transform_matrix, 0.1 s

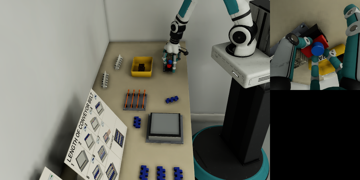R 332 -311 76, 18 -8 -98, 90 -39 20, 26, tips 0 -22 146, 89 -29 145, 12 16 146, -12 16 146, -89 -29 145. Base. Camera 942 1064 1056, -20 -75 -62, -95 31 -6
matrix: 0.399 0.898 0.182 0.332 0.917 -0.391 -0.080 -0.311 0.000 0.199 -0.980 0.076; gripper: 0.026; thumb: 0.000 -0.022 0.146; index: 0.089 -0.029 0.145; middle: 0.012 0.016 0.146; ring: -0.012 0.016 0.146; little: -0.089 -0.029 0.145
base: 0.000 0.000 0.000

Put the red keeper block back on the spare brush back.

matrix: 0.400 0.898 0.183 0.331 0.916 -0.392 -0.080 -0.309 -0.001 0.200 -0.980 0.074; gripper: 0.011; thumb: 0.000 -0.007 0.138; middle: 0.010 0.004 0.140; ring: -0.008 0.004 0.140; little: -0.089 -0.028 0.145
